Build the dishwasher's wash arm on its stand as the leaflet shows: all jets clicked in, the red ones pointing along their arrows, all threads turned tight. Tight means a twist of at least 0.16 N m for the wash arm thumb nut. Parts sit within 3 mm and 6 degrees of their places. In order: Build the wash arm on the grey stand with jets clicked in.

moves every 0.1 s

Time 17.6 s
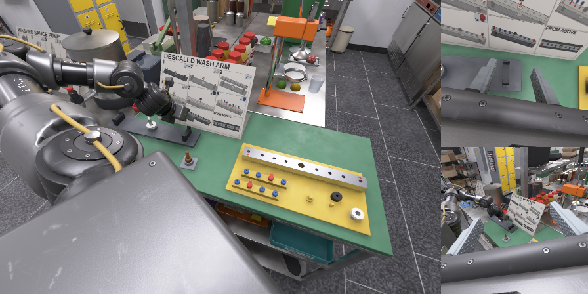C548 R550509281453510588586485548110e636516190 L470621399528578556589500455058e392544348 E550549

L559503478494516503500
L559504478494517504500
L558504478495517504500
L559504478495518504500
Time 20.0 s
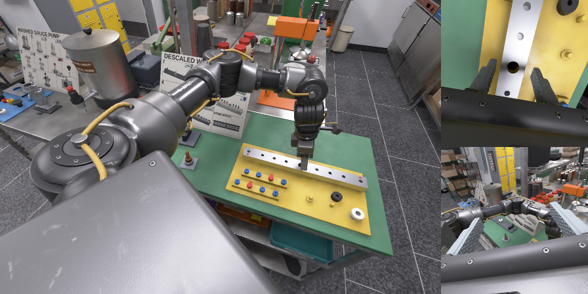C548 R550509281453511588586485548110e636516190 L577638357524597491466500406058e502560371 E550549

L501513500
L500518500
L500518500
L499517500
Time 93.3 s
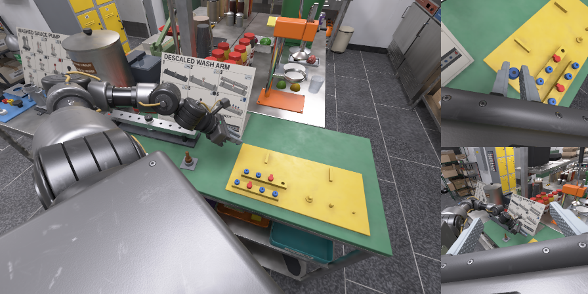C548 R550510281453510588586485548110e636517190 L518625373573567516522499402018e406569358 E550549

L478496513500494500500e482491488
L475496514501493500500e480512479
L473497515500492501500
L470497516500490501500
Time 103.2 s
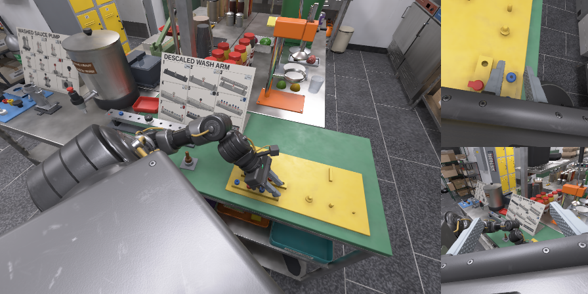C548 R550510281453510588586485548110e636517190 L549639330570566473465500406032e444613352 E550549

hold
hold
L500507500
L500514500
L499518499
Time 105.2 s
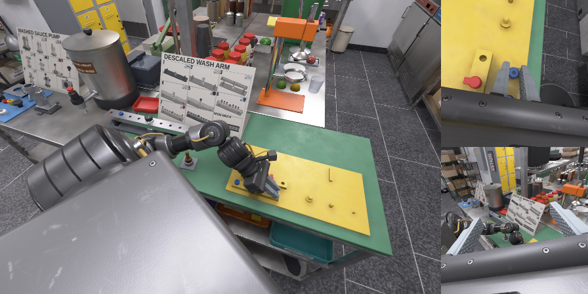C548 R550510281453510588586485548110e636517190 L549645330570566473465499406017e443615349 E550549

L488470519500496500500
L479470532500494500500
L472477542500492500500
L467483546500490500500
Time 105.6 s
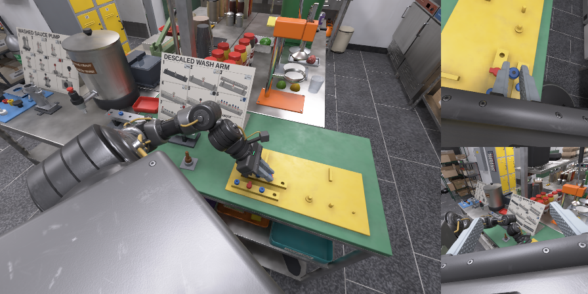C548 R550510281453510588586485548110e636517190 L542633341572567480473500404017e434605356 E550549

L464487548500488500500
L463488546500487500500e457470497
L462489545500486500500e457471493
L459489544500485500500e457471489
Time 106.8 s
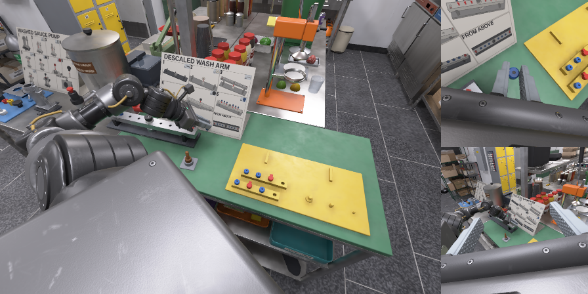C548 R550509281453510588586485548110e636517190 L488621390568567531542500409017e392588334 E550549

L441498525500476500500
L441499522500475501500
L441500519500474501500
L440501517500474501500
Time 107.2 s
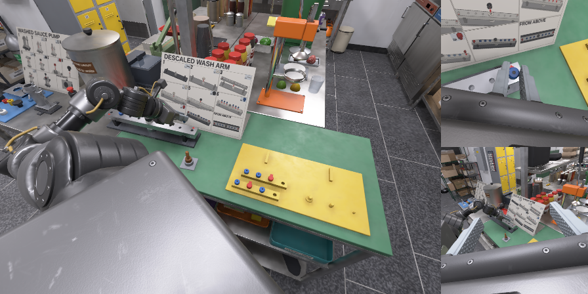C548 R550509281453510588586485548110e636517190 L467620398556567549566500425017e387592322 E550549

L440502516500474500500
L440502516500474500500
L441502515500474500500
L441501515501474500500
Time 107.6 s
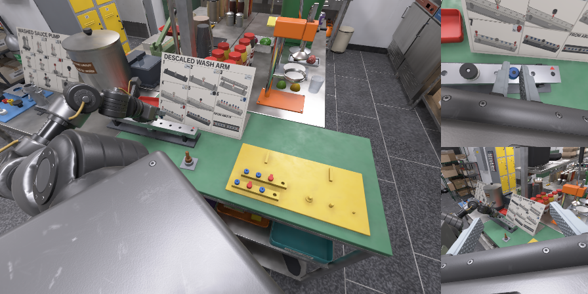C548 R550509281453510588586485548110e636517190 L440620406533567567590499456017e384593312 E550549

L441502514501474500500
L440502514500474501500
L440502514500474501500
L444506513500476500500
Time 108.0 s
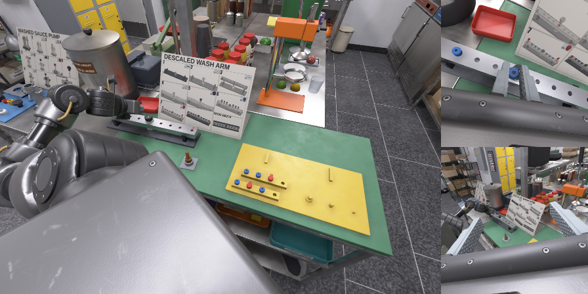C548 R550509281453510588586485548110e636517190 L416619412508566575599500490017e383593309 E550549

L449515511500478500500
L462523508500483500500
L479528504500490501500
L492524501
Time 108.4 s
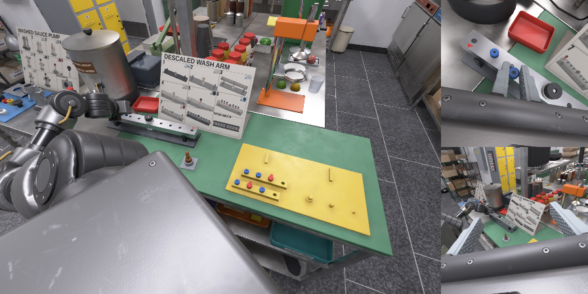C548 R550509281453511588586485548110e636517190 L400626416491566574599500513017e385597307 E550549

L498514499500498500500
hold
hold
hold
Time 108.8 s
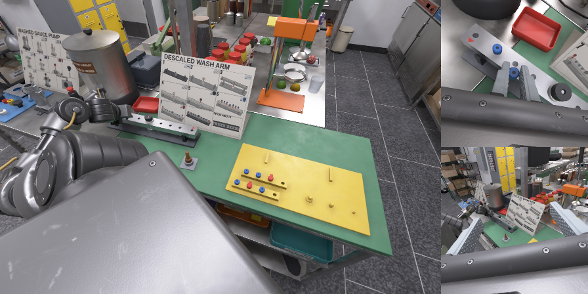C548 R550509281453510588586485548110e636517190 L400630416489566574599500515017e386599306 E550549

L500502508
L500503517
L500505520
L501507516
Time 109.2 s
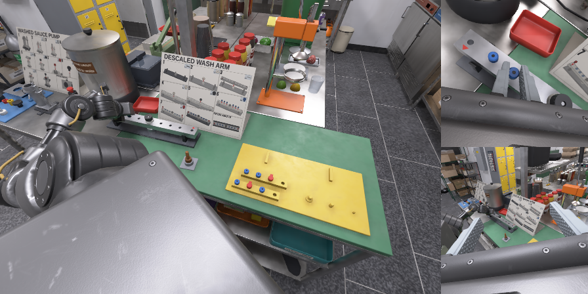C548 R550509281453511588586485548110e636517190 L400632422489566574599500514017e387599310 E550549

L500509508
L500510502
L500511499
L500510499
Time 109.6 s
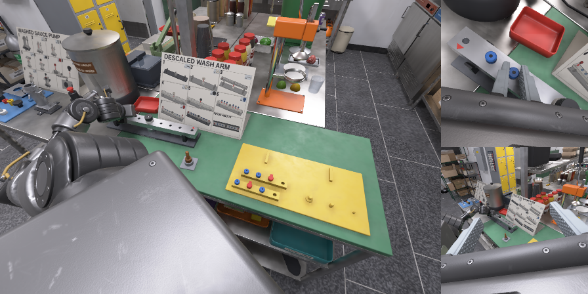C548 R550509281453510588586485548110e636517191 L400635423489566575599500515017e388600311 E550549

L500510500
L500513499
hold
L500513499
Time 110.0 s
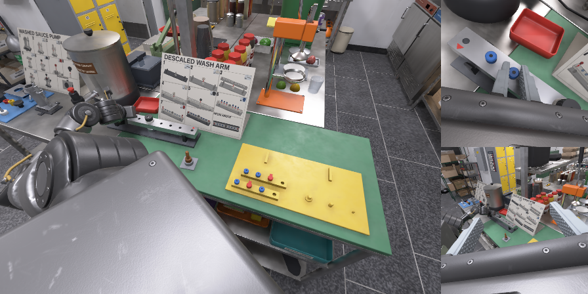C548 R550510281453510588586485548110e636517191 L400636424489564576599500515017e388602311 E550549

hold
hold
L500508499
L500504499
L500500500
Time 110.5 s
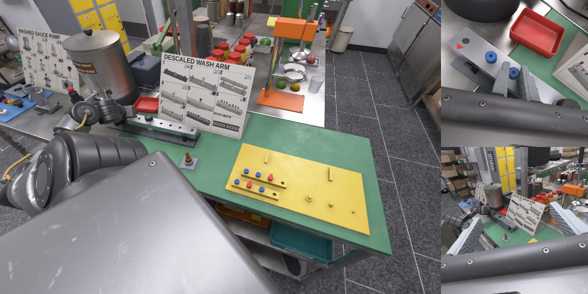C548 R550510281453510588586485548110e636517191 L400635423489565575599500515017e388601310 E550549

L500496500
L500495500
hold
L501497499500500500500
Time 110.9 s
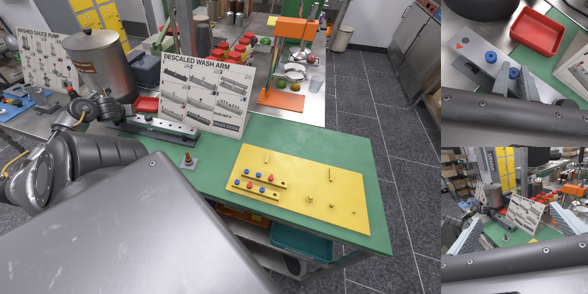C548 R550509281453511588586485548110e636517190 L400635423489566574599500514017e388600311 E550549

hold
hold
L501497499500500500515
hold
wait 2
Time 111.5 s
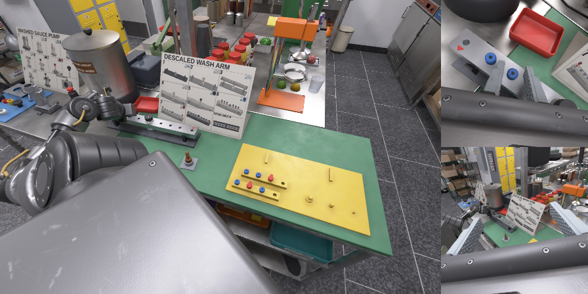C548 R550509281453510588586485548110e636517190 L400634423489566574599500514032e387599312 E550549

L500496499
L500487500
L507478498500505500500e496493503
L520475493500512500500
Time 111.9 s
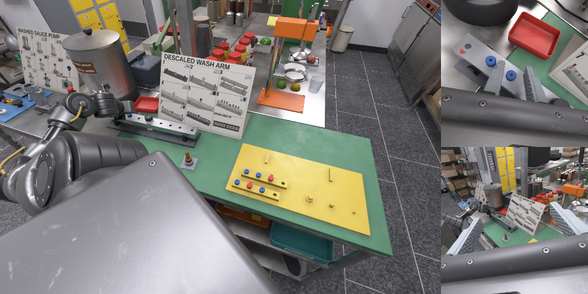C548 R550509281453511588586485548110e636517190 L401629423491566574599500512032e387598312 E550549

L532479488500519500500
L539488485499523500500
L542496485499524500500
L542500485499525499500
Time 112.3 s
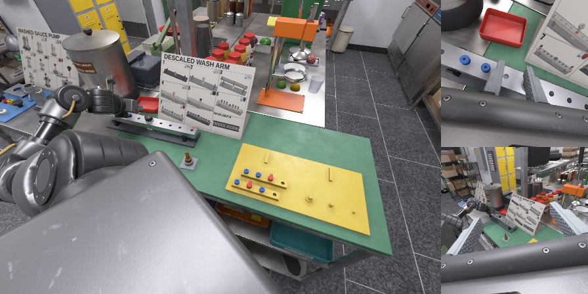C548 R550509281453510588586485548110e636517191 L415624418512567574599501484032e384594312 E550549

L543501485499526499500
L543500484500526500500
L543500483500525500500
L543500483499525500500
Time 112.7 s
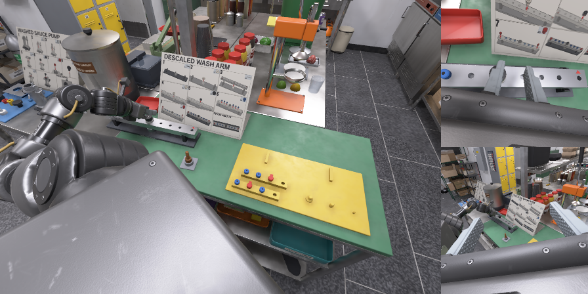C548 R550509281453510588586485548110e636517190 L430624412533567566589501455032e384593312 E550549

L543500484499526500500
L543501484499526500500
L542500484500525499500
L543500483500525500500
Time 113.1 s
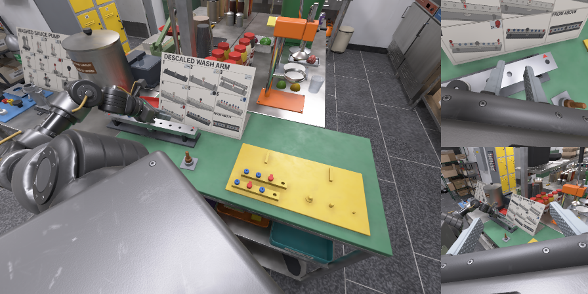C548 R550509281453510588586485548110e636517190 L449624404556568548565500424032e384590318 E550549

L543500482499525500500e508493524
L544500482499526500500
L545500481500526500500
L545502479500526500500
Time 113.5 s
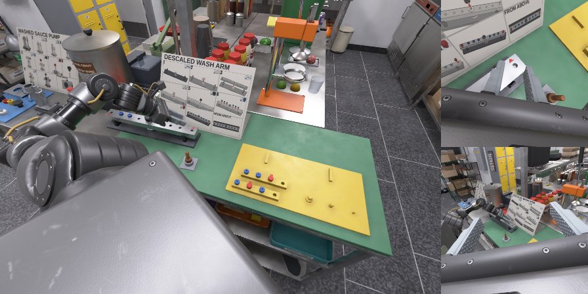C548 R550510281453510588586485548110e636517190 L467624397569568525534500406032e388587329 E550549

L546502477500525500500
L548501475500525500500
L550502472500525500500
L551503470500524500500
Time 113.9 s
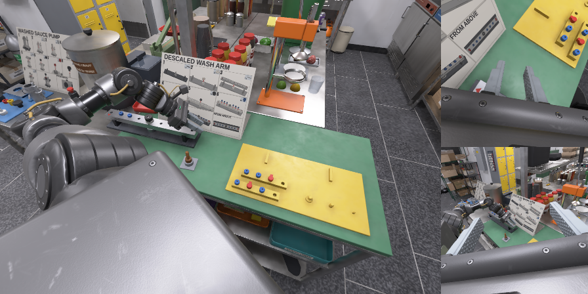C548 R550510281453511588586485548110e636517190 L486625387573569500500500400032e394580342 E550549

L548504469500522500500
L543504470500518500500
L538504471499515499500
L535504471499512499500
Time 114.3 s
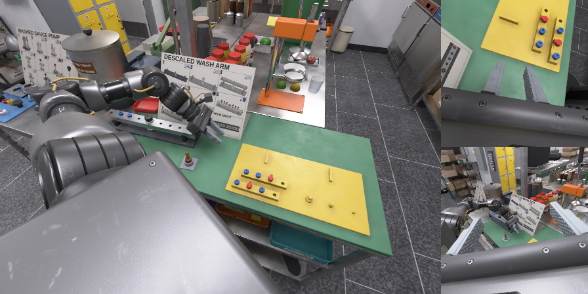C548 R550510281453511588586485548110e636517190 L504627375570569480473500404032e403571355 E550549

L533505470500509499500e522509515
L534507467500507499500e524531508
L536509461500505499500e525541503
L536510457
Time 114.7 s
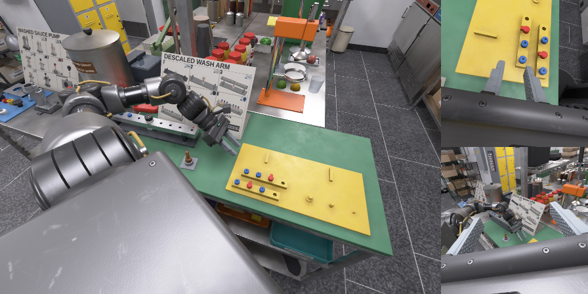C548 R550509281453511588586485548110e636516190 L518630361568568473463500407032e413579359 E550549

L536511454
L535512454500499500500
L534512454500498499500
L530513458
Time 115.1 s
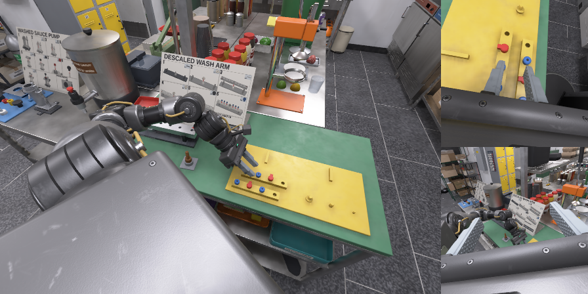C548 R550509281453510588586485548110e636517190 L532635343568568473464500407032e424595358 E550549

L523513468499499499500
L515511480
L506506491
L501502497
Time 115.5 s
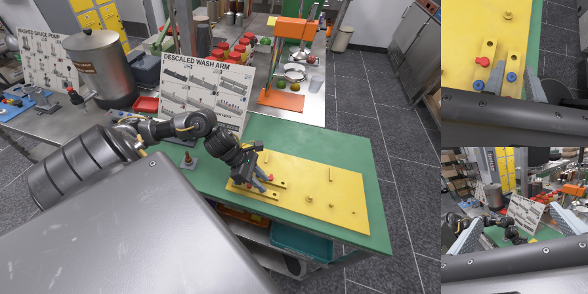C548 R550509281453510588586485548110e636517190 L539639333569567473464500407032e431604355 E550549

hold
hold
L500507501
L500514501
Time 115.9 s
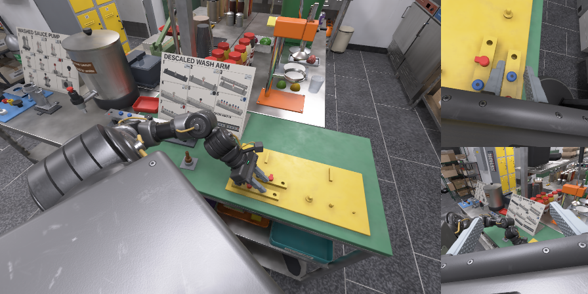C548 R550509281453510588586485548110e636517190 L539641334569567473464500407032e431604355 E550549

L499517500
L499515500
L500510500
hold
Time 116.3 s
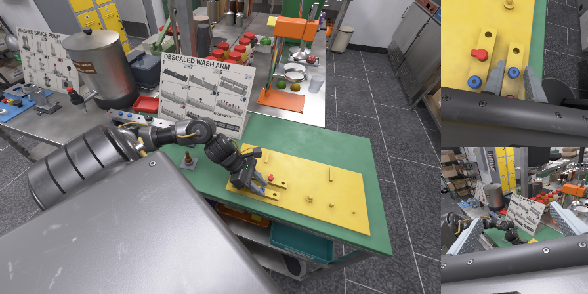C548 R550509281453510588586485548110e636517190 L539646334569567473464500407032e430607352 E550549

L500500500
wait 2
L500499500500500500468
hold
L500500500
hold
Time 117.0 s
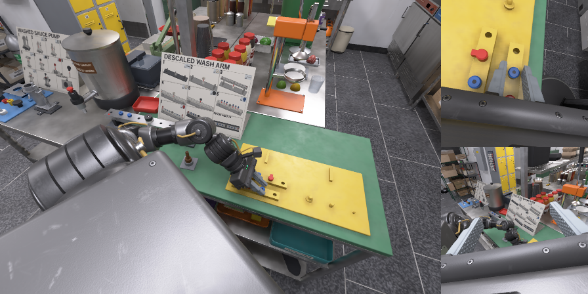C548 R550509281453510588586485548110e636517190 L539646334569567473464500407019e430607352 E550549

hold
hold
L500495500
L499486501
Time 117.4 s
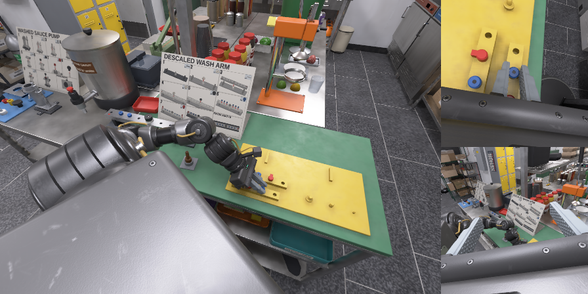C548 R550509281453510588586485548110e636517190 L539645334569567473464500407017e430607352 E550549

L494478511
L486476525500502500500
L478477538500503500500
L474480545500504500500e479466511
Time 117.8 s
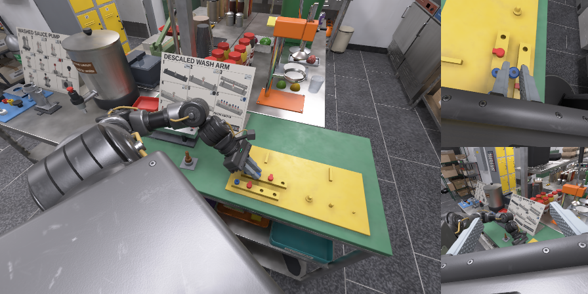C548 R550509281453510588586485548110e636517190 L532635345568567472462500407017e425597358 E550549

L470482547
L468483547500500500500
L466484546500497500500
L463485544500495500500
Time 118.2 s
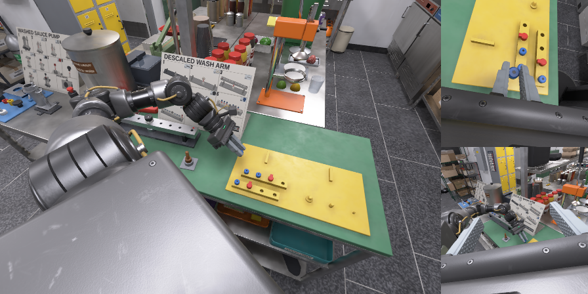C548 R550510281453510588586485548110e636517190 L519629364569567472463500407017e415582360 E550549

L462487540500493500500e472465494
L462488536501491500500e475483488
L462490533500489500500e477500482
L458492533500486500500e476511476
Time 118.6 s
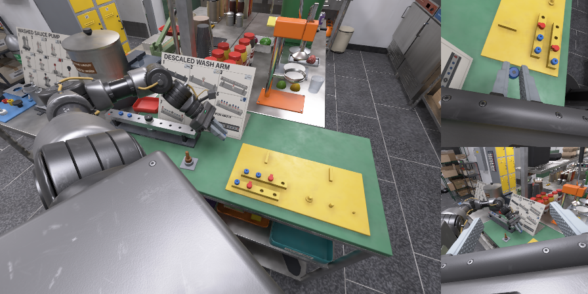C548 R550510281453510588586485548110e636517190 L504624378572567482475500403017e405573356 E550549

L453492533500483500500e476518471
L449494532500479501500
L447495529500477501500
L446497526500475501500
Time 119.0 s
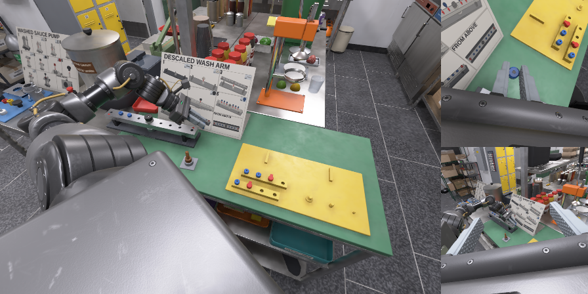C548 R550509281453510588586485548110e636517190 L483621391574567503503500400017e395580343 E550549

L447498522500474501500e478513463
L450499519500474501500e479507464
L452499516500474501500e482508465
L453500514500474500500
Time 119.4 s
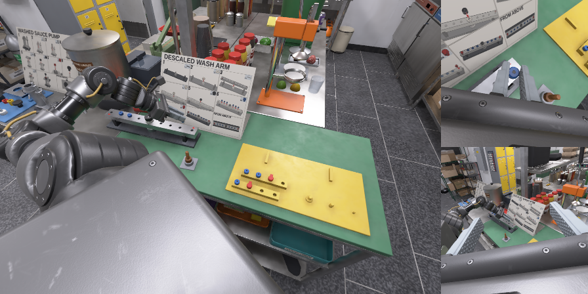C548 R550509281453510588586485548110e636517190 L463620399568567528538500408017e387585329 E550549

L454501512500474500500
L455501512500474500500
L455501512500474500500e497516474
L455501511500474500500e499515477
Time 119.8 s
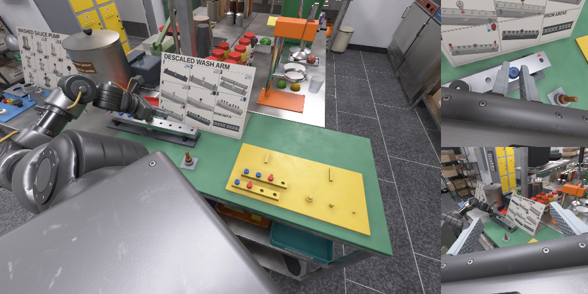C548 R550509281453510588586485548110e636517190 L447620403557567548565500424017e384590317 E550549

L455501511500475500500e499512480
L455501511500475501500e498507483
L455501511500474501500
L455500511500474500500
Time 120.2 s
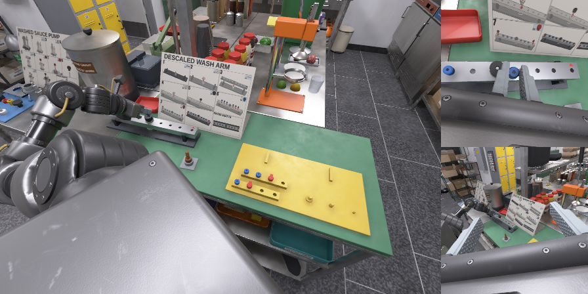C548 R550509281453510588586485548110e636517190 L429620408537567564587500451017e383593310 E550549

L455503511500475500500
L458510511500477500500
L464518509500480501500
L477525505500486501500
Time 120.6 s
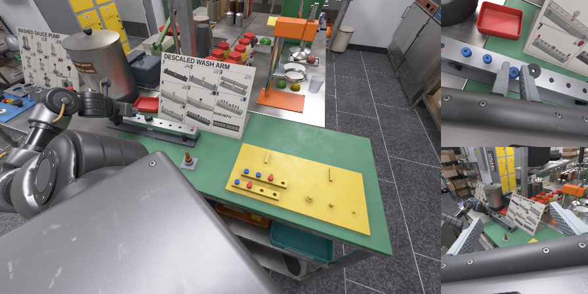C548 R550509281453510588586485548110e636517190 L412623412515567572598499480017e384596307 E550549

L489524502500493501500
L497516500
L499506500500499500500
L501500500
